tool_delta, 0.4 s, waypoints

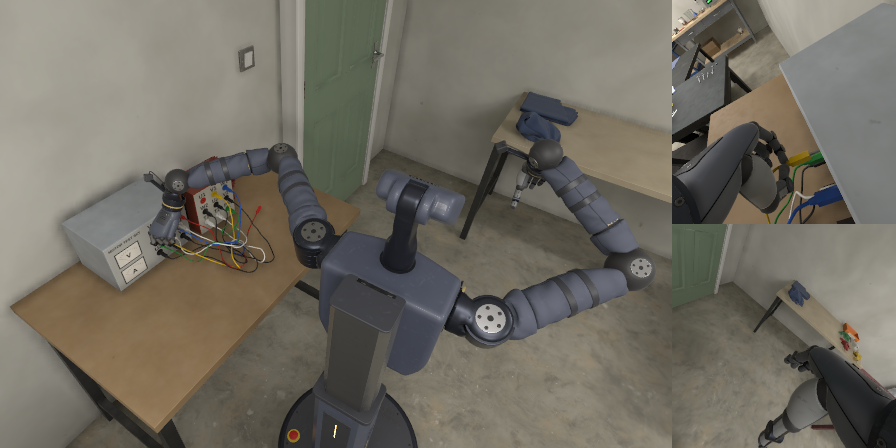R 569 711 929, 0 100 0, 49 0 87, 96, tips 15 -12 123, 21 106 124, 4 106 125, -13 107 122, -28 104 102. L -475 971 931, -3 97 23, 43 -20 88, 0, tips 17 -38 107, 20 -52 108, 7 -45 62, -10 -43 56, -22 -42 51. Base. Camera 1107, 4 68 73, 100 -7 0

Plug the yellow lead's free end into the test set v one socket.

R500500500t500500500 L505500500500500500500t502488494i501511493m500500500r500500500l500500499 B500500500
